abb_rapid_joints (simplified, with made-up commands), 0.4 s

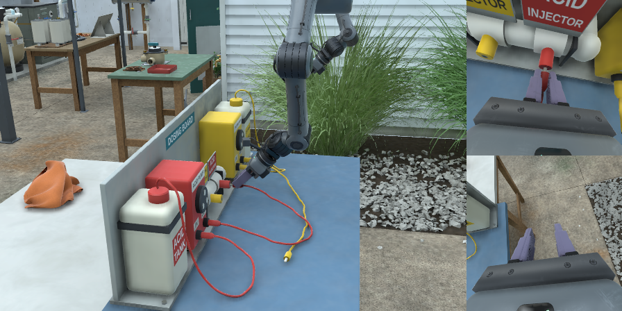R joints -18 83 -94 115 71 -14 -118, 127 -445 277, 71 -3 -70, -4 -100 0, 40. L joints 4 49 -95 81 50 -25 -111, 255 334 87, 71 1 -71, 2 -100 -1, 15. Torso joints 786. Base. Camera -105 1947 810, 21 -91 -35, -98 -22 -2
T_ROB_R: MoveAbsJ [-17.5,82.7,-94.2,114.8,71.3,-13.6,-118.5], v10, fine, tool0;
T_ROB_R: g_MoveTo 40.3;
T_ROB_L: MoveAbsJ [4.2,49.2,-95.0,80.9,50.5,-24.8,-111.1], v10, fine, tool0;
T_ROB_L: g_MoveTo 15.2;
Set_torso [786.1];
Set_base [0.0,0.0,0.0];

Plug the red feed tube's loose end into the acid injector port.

T_ROB_R: MoveAbsJ [-17.3,82.9,-94.0,115.0,71.0,-13.8,-118.4], v10, fine, tool0;
T_ROB_L: MoveAbsJ [5.5,47.6,-94.0,78.1,50.9,-23.1,-110.7], v50, fine, tool0;
T_ROB_L: g_MoveTo 0.2;
Set_base [0.1,0.0,0.0];
